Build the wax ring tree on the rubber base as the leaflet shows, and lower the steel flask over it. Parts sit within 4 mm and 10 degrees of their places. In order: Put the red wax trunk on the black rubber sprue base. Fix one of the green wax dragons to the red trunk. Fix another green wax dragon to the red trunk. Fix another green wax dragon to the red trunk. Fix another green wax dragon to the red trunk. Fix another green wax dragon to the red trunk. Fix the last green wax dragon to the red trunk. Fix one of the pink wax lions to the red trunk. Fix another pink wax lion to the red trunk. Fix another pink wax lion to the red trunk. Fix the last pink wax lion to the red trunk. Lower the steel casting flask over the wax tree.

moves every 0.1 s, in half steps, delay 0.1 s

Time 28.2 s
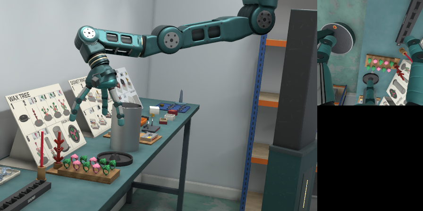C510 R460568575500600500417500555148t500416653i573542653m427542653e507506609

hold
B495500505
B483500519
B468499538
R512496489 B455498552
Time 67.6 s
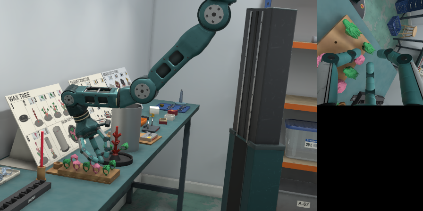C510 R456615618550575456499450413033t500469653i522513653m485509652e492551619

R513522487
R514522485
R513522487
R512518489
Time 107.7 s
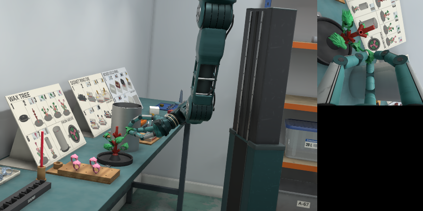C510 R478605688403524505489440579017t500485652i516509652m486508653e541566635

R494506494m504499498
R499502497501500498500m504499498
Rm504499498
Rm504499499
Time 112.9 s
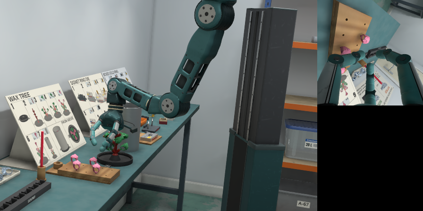C510 R454608630482565426478424438027t500479652i520512653m482511653e519564628

R459518464543446470500
R468516468545450470500
R476514471547458468500
R487512475543466473500
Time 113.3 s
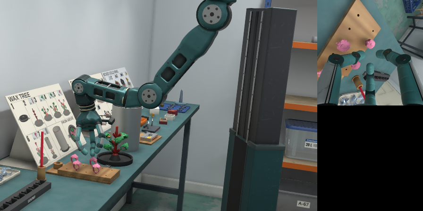C510 R447613623529586457496457410027t500479652i520512653m482511653e494553620

R495510478537474479500
R502510485527484484500
R506510490517490492500
R505508496508496498500
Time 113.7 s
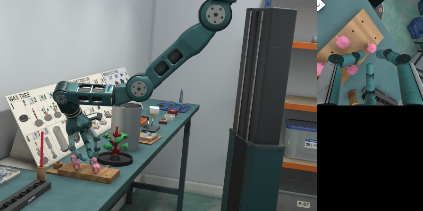C510 R447615620544588482506477403027t500479652i520512653m482511653e488548612

R501504498503498499500
hold
hold
Ri507504500m503498500
hold
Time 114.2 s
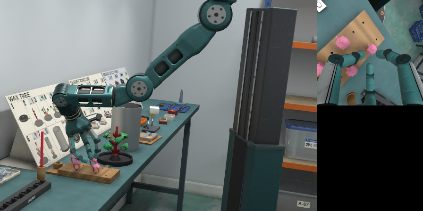C510 R447616620545588484507478403027t500479652i520512653m482511653e488548612

hold
hold
hold
hold
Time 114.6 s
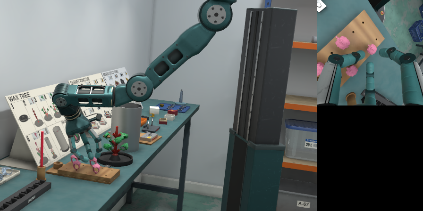C510 R447616620545588483507478403030t500479652i527516653m485509653e488548612

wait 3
R506510499499500502500
R509520496496502502500
R512526496496502502500
R512528496
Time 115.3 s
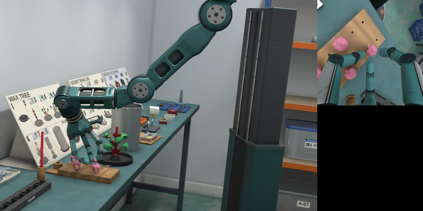C510 R449619619543588481506476403030t500479652i527516653m485509653e490550612

R512526496
R510520495
R507512497
hold
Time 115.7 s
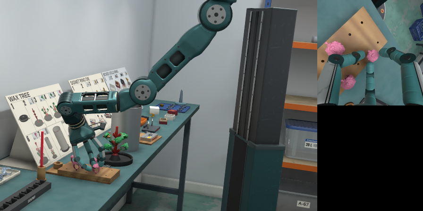C510 R451623619543588481507476403030t500479652i527516653m485509653e491551612

R500500500
hold
Rt500502500i497498500m503498500
Rt500505500i495497500m505497500
hold
Rt500505500i495497499m505497499
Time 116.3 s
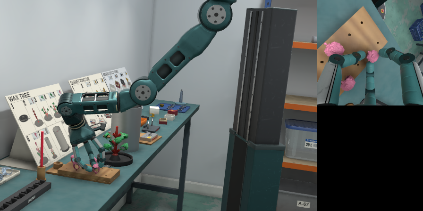C510 R451624618543588481506476403026t500481652i525514653m487508653e491551612

Rt500502500i499499499m501499499
Rt500502499i496498499m504498498
hold
Ri496498499
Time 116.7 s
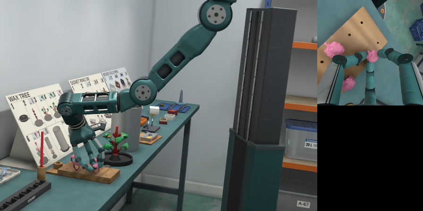C510 R451624619543588481506476403021t500483653i523513653m488507653e491551612

R500498500
R500486500
R498474499499500502500
R494468498494504506500
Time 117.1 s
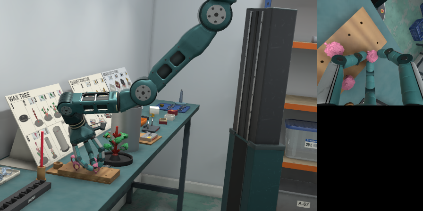C510 R451622618543588481506476403021t500483652i523513653m489506653e491551612

R488466497487510509500
R476470497479524515500
R465474499470536521500
R461476506464548522500
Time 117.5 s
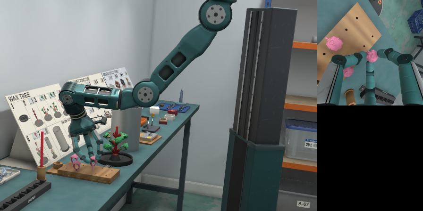C510 R448615617534589469500468405021t500483652i523513653m489506653e494553614

R460478510464556522500
R463478517465562521500
R468480524469566516500
R475484532472568511500
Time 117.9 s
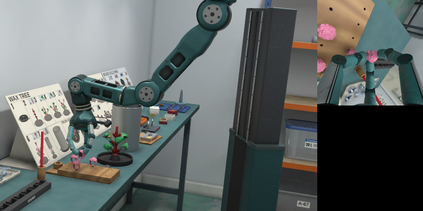C510 R438610618501580439471442424021t500483652i523513653m489506653e497554623

R479488536473570504500
R480492542475570498500
R485496545477570495500
R489500550478572490500
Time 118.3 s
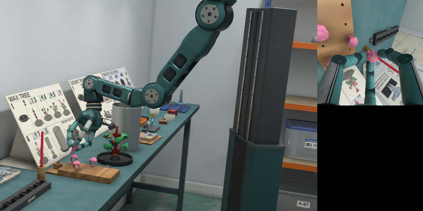C510 R431607627459565436439428466021t500483652i523513653m489506653e505557631

R494504553479570489500
R495506556479570484500
R498506558480570483500
R501506562479570482500
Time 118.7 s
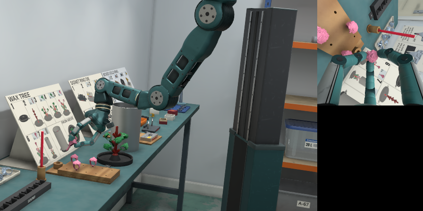C510 R429607640435561455427434515021t500483652i523513653m489506653e510559634

R501504562480568480500
R502500563478568479500
R504496564478568479500
R506494565476566478500
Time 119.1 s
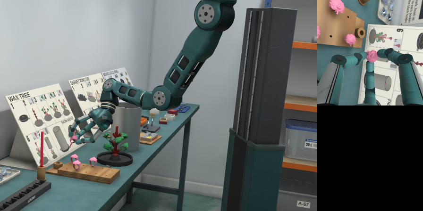C510 R429608655428567481438451561021t500483652i523513653m489506653e512559637

R506490565475566477500
R508486565473566476500
R510482563473564476500
R513478561471564474500
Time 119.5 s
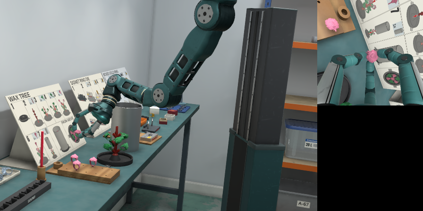C510 R431606669438578501471475592021t500483652i523513653m489506653e510556642

R516474560471564472500
R523474553467560470500
R528474549467558467500
R537476543466556464500
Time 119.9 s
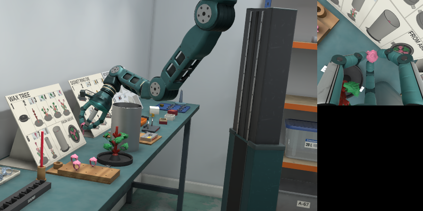C510 R435601682459591506514500599021t500483652i523513653m489506653e507550650

R544476535467554462500
R552478526468552458500
R556482519467550455500
R560486510470544455500
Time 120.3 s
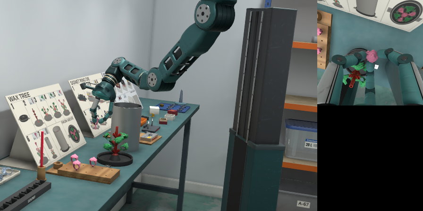C510 R446596689489599493554512583021t500483652i523513653m489506653e504543659

R558490502473536457500
R550496496480528464500
R539500494487520473500
R525508490492510483500
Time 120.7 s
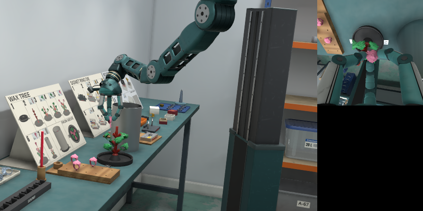C510 R458594689514596475576506565021t500483652i523513653m489506653e504539663

R513510487497504493500
R505506492499502497500i497497499m502498499
hold
hold
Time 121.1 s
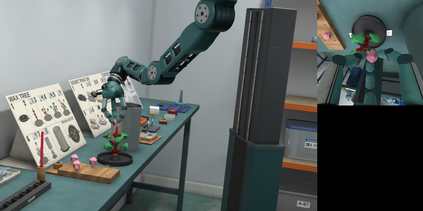C510 R461596687519594472579503562021t500483652i523513653m489506653e505540662

hold
R503508499497500508500
R507512497495500516500
R508514495495502516500
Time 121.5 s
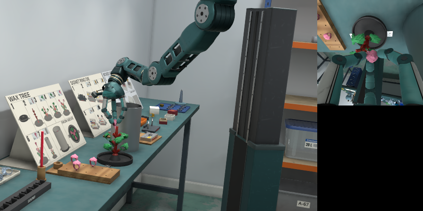C510 R462597687514594470578508561021t500483652i523513653m489506653e507542662

R507512493496502510500
R505512492495500504500
R503512492494502501500
R502510494494502501500
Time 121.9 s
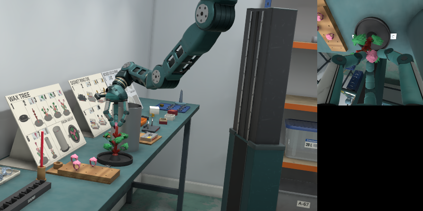C510 R463600686509594466579514560021t500483652i523513653m489506653e509544662

R502508494494502501500
R502504497
R501502498
hold
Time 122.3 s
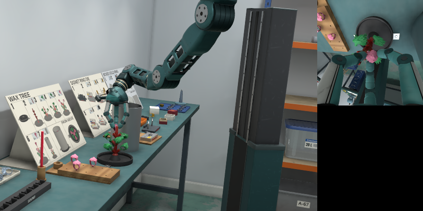C510 R463601685508593464579516559021t500483652i523513653m489506653e510544662

hold
Rt500499500i501501500m499501500
hold
Rt500499500
Rt500499500i501501500m499501500
Rt500499500
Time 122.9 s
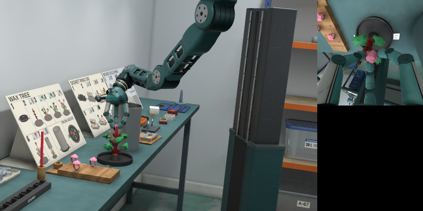C510 R463601685508593464579516559023t500482652i524514653m488507653e510544662

Rt500499500
Rt500499500
Rt500499500i501501500m499501500
Rt500499500
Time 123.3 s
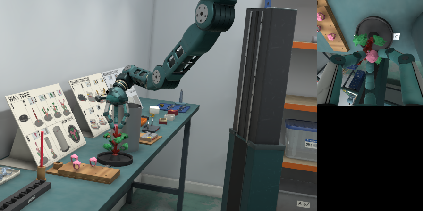C510 R463601685508593464579516559025t500481653i525514653m487508653e510544662

Rt500499500
Rt500498500
Ri501501500m499501500
R500498500i501501499
R500486504
R498472511
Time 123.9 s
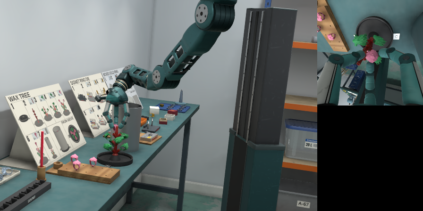C510 R463600685508593464579516559030t500478653i526515653m485509653e509544662

R497466512
R492466512500502500500
R479472503496514502500
R466478490492524505500
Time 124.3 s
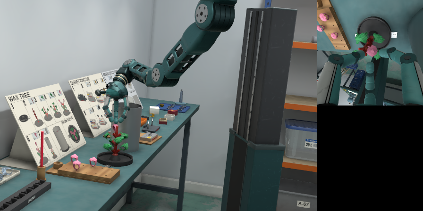C510 R462594687508593464580516558030t500478653i527515652m485509653e509542664

R452484467491528504500
R444490443491526499500
R455508419496514488500
R468528401498508477500
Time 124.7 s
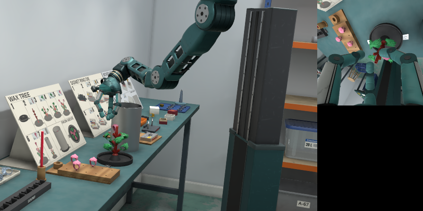C510 R451590678500590457590519540030t500478653i527515652m485509653e507547656

R480548394490520475500
R487558397483536475500
R490558408480548475500
R492556424482552477500
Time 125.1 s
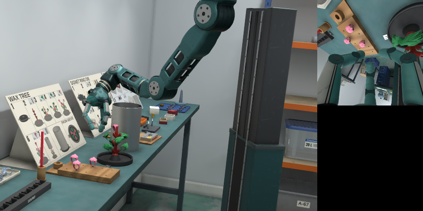C510 R447601655508585448598503521030t500478653i527515652m485509653e509556642

R499556435491542477500
R505552448500526478500
R508540465502512485500
R507526481503502492500
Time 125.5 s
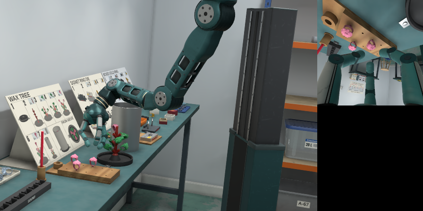C510 R447613642508581442599486494030t500478653i527515652m485509653e513560634

R503512492
hold
hold
Rt500495500i495497500
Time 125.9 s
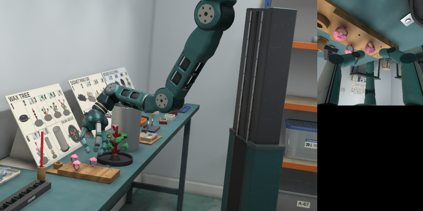C510 R448615640509581443599484494030t500478653i527515652m485509653e513561633

hold
hold
Rt500498500
hold
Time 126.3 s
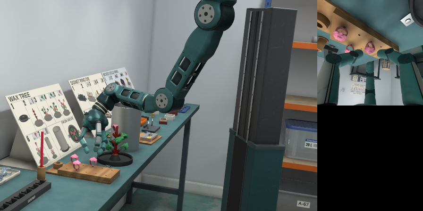C510 R448615640509582443599485494030t500473653i522513652m485509653e514561633

hold
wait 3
R502510494498498499500
R502520489494496498500
R502524485
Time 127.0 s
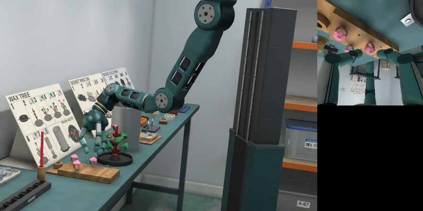C510 R448616639510581442599484495030t500473653i522513652m485509653e513560634

R501524484497498501500
R503524481
R502518485
R503510492
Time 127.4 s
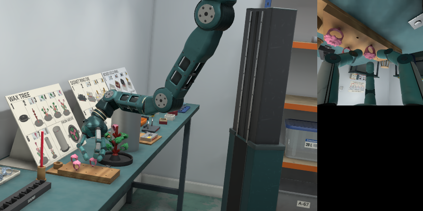C510 R449622635511579440599484497030t500473653i522513652m485509653e513561632

R501504498
hold
hold
Rt500503500i498499501m504498500
Rt500506500i496498501m505497500
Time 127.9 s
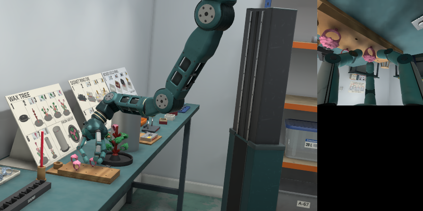C510 R449622635511579440599484497030t500473653i522513652m485509653e513561632

Ri496498500m506497499
Rt500506500i495497500m506497500
Rt500502499i497498498m503498498
Rt500503498i496498498m504498497
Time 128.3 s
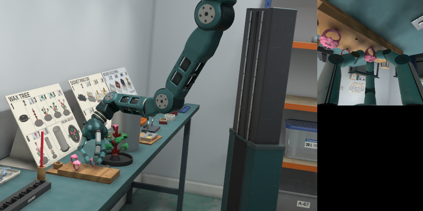C510 R449622635511579440599484497022t500478653i519511653m489506654e513561632

hold
R500498500
R500486500t500502499
R502472501
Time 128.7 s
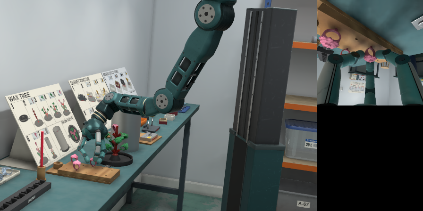C510 R449622635511579440599484497021t500478652i519511653m489506653e513561632

R506458502499500502500
R512446508496498507500
R530432524494494517500
R551424542495492530500
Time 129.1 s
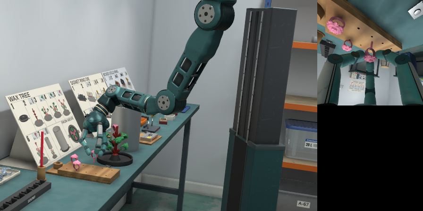C510 R450613636509579439599486498022t500477652i519511653m489506652e516562632

R563428564501490543500
R572436581509490553500
R573452590516490560500
R572468588522492562500
